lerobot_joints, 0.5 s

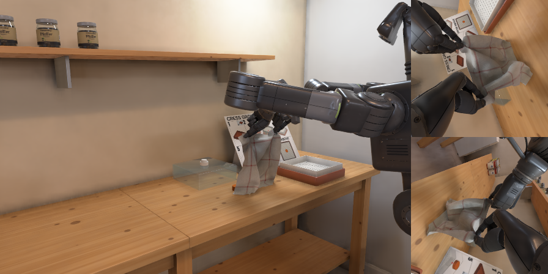R joints 103 19 -86 99 72 -49 -22, 535 103 936, 60 8 -80, -13 99 0, 0, tips 15 40 123, 17 54 124, 6 45 63, -10 43 56, -22 42 51. L joints 123 59 -107 126 56 -72 4, 517 269 934, 43 61 -66, -64 73 26, 0, tips 15 -38 125, 17 -52 126, 7 -44 68, -10 -42 60, -22 -41 54. Torso joints 182. Base. Camera -459 1008 1156, 86 -48 -18, -50 -87 -2
{"right_j1.pos": 103.1, "right_j2.pos": 18.8, "right_j3.pos": -85.7, "right_j4.pos": 99.1, "right_j5.pos": 71.8, "right_j6.pos": -48.7, "right_j7.pos": -22.0, "right_grip.pos": 0, "right_thumb_x.pos": 15.1, "right_thumb_y.pos": 40.4, "right_thumb_z.pos": 123.1, "right_index_x.pos": 16.6, "right_index_y.pos": 54.2, "right_index_z.pos": 124.0, "right_middle_x.pos": 6.4, "right_middle_y.pos": 45.2, "right_middle_z.pos": 62.7, "right_ring_x.pos": -10.4, "right_ring_y.pos": 43.2, "right_ring_z.pos": 55.8, "right_little_x.pos": -21.9, "right_little_y.pos": 41.8, "right_little_z.pos": 51.2, "left_j1.pos": 123.1, "left_j2.pos": 59.0, "left_j3.pos": -107.3, "left_j4.pos": 126.4, "left_j5.pos": 55.6, "left_j6.pos": -72.0, "left_j7.pos": 4.0, "left_grip.pos": 0, "left_thumb_x.pos": 14.6, "left_thumb_y.pos": -38.1, "left_thumb_z.pos": 125.0, "left_index_x.pos": 16.5, "left_index_y.pos": -51.6, "left_index_z.pos": 125.7, "left_middle_x.pos": 6.5, "left_middle_y.pos": -44.1, "left_middle_z.pos": 67.6, "left_ring_x.pos": -9.9, "left_ring_y.pos": -41.9, "left_ring_z.pos": 60.0, "left_little_x.pos": -21.5, "left_little_y.pos": -40.5, "left_little_z.pos": 54.4, "t1.pos": 181.7, "forward.pos": 0.0, "left.pos": 0.0, "turn_left.pos": 0.0}

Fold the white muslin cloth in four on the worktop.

{"right_j1.pos": 106.6, "right_j2.pos": 17.5, "right_j3.pos": -82.6, "right_j4.pos": 94.9, "right_j5.pos": 78.4, "right_j6.pos": -51.7, "right_j7.pos": -26.5, "right_grip.pos": 0, "right_thumb_x.pos": 15.7, "right_thumb_y.pos": 47.2, "right_thumb_z.pos": 120.8, "right_index_x.pos": 17.5, "right_index_y.pos": 48.1, "right_index_z.pos": 121.7, "right_middle_x.pos": 6.3, "right_middle_y.pos": 44.4, "right_middle_z.pos": 63.4, "right_ring_x.pos": -10.7, "right_ring_y.pos": 43.5, "right_ring_z.pos": 55.5, "right_little_x.pos": -21.4, "right_little_y.pos": 41.7, "right_little_z.pos": 51.2, "left_j1.pos": 125.1, "left_j2.pos": 59.3, "left_j3.pos": -105.4, "left_j4.pos": 128.7, "left_j5.pos": 48.8, "left_j6.pos": -75.0, "left_j7.pos": 11.2, "left_grip.pos": 0, "left_thumb_x.pos": 15.9, "left_thumb_y.pos": -45.7, "left_thumb_z.pos": 122.7, "left_index_x.pos": 17.7, "left_index_y.pos": -44.0, "left_index_z.pos": 123.4, "left_middle_x.pos": 6.5, "left_middle_y.pos": -44.1, "left_middle_z.pos": 67.7, "left_ring_x.pos": -10.0, "left_ring_y.pos": -41.9, "left_ring_z.pos": 59.3, "left_little_x.pos": -21.2, "left_little_y.pos": -40.6, "left_little_z.pos": 54.5, "t1.pos": 183.3, "forward.pos": -0.2, "left.pos": 0.0, "turn_left.pos": 0.0}
